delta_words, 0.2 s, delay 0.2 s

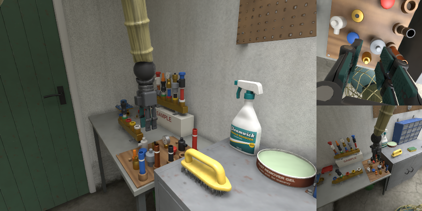R -53 269 647, 0 100 0, 52 0 -85, 34. Camera 449, -1 28 96, 100 4 0

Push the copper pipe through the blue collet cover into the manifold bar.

R right 31 down 19 near 74 tipaway 0
